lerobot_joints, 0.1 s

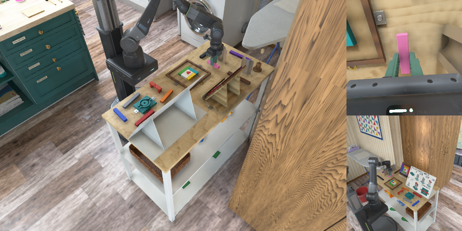R joints -35 43 75 -1 63 -142, 552 261 890, 0 -1 -100, 4 100 -1, 21. Torso joints 393. Base. Camera 1271 -834 1949, -45 44 -78, 73 68 -4
{"j1.pos": -34.8, "j2.pos": 42.6, "j3.pos": 74.7, "j4.pos": -0.6, "j5.pos": 62.6, "j6.pos": -142.3, "grip.pos": 19, "t1.pos": 392.9, "forward.pos": 0.0, "left.pos": 0.0, "turn_left.pos": 0.0}

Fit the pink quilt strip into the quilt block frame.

{"j1.pos": -33.0, "j2.pos": 38.8, "j3.pos": 77.8, "j4.pos": -0.6, "j5.pos": 63.5, "j6.pos": -144.1, "grip.pos": 13, "t1.pos": 392.9, "forward.pos": 0.0, "left.pos": 0.0, "turn_left.pos": 0.0}
